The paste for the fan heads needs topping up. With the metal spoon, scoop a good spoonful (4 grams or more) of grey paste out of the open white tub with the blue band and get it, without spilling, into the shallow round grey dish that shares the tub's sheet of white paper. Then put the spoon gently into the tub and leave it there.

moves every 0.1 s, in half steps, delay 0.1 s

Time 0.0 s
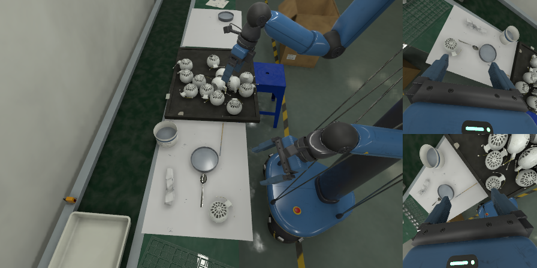C553 R528637421472596494552520583094e619611431 L544647326432573503486484598094e663614328

hold
R498494494498502500500 L498502500500498498500
R492486484498508502493 L492508500502496496494
R483470466494514506500 L482518498506492494500
R475454446490522508486 L472528497508486490494
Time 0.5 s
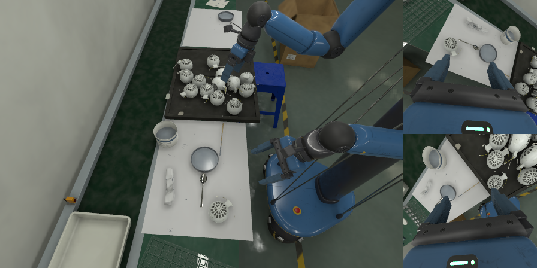C553 R526633416468595493558525578081e617610430 L541650326434575502481481596082e660614327

R471440431488530510500 L464536497508480484500
R468430417484534510494 L458542499510474482493
R470424409480536510500 L454540499510472480500
R476420408478536510493 L454536499510470480494
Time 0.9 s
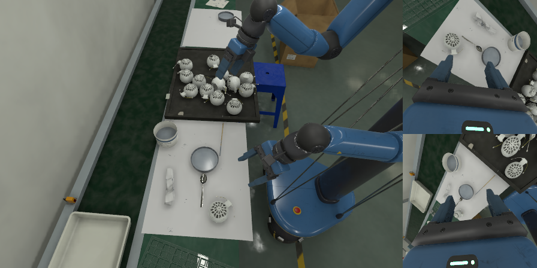C553 R519617397459591491573538556068e609606423 L531659325446584495460479589069e645616327

R486420408476534510500 L454530499508468482500
R492420406474534510494 L454524499506468482493
R496420404470534509500 L456516501504466484500
R502420406470532509494 L458510503502466484493
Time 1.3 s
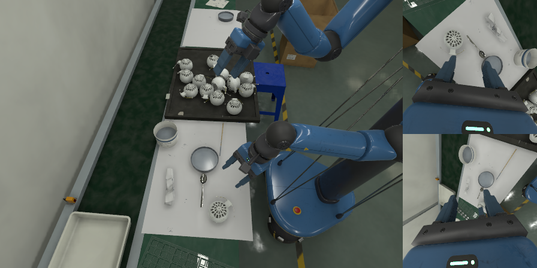C553 R518602379451586486580551531061e603601413 L522664325458590488439481577062e627615328

R510420406468530507500 L458504503502466486500
R516420408466530505494 L458496503500464488494
R520418410466530503500 L462490503498464488500
R526418412464528503493 L464484505496464488493
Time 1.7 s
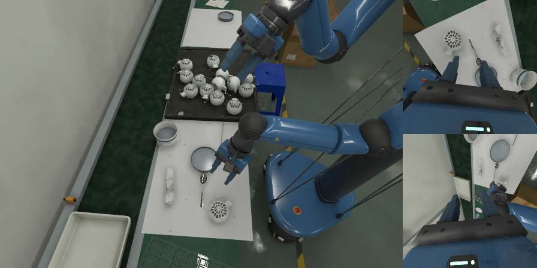C553 R521581356443579477581558493043e600595402 L512664326474594477417490555043e609611330

R532418411462528501500 L466480507494464490500
R538418413460526499494 L468474507494464492494
R543418417460524497500 L470468509492464494500
R547418419460524495496 L472462509490464496496
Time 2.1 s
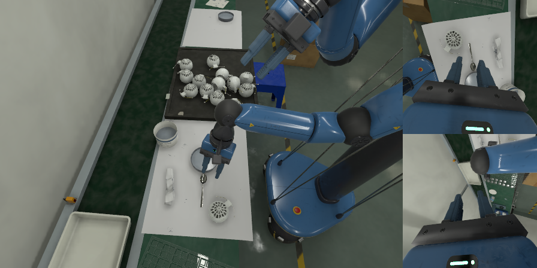C553 R529566340438572468578551465036e600588390 L506659327485593467406497533036e593603334

R547424427462522495500 L476462508490466498500
R545434439466520495500 L480464508492470498500
R537448453472514495500 L486470506492478498500
R525466470480508496500 L492478504494486498500
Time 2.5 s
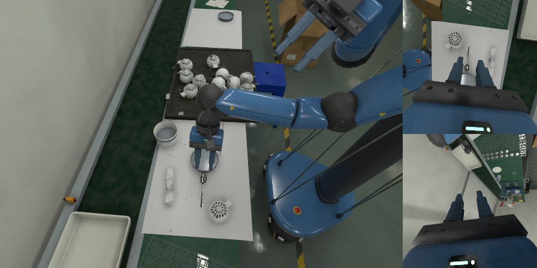C553 R538551326436565460573536442032e603582380 L501651329495591459401500511032e583594338

R514482486490504498500 L496488502498492500500
R504492496496502498497 L498496502500498500497
L500500500500500500500
hold
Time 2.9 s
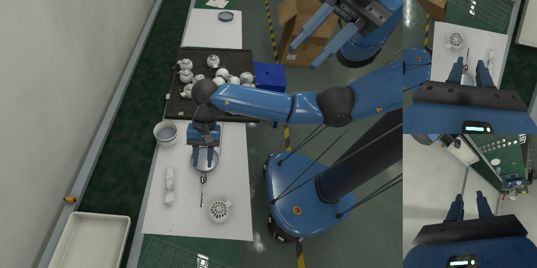C553 R540549324436564458572532438032e603581379 L501650329497591458400500507029e581593339

hold
hold
R502500500
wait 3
R500504500 L500502502
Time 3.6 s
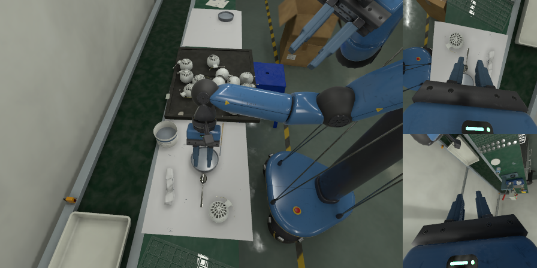C553 R540549324436564458572532439029e603581379 L501650329497591458400500508029e581593338

R500512500e500512500 L500512502e498512500
R500524500e500526498 L500524500e500528500
R500536500e500538498 L502536500e500538500
R500546500e502544502 L500546500e500540500
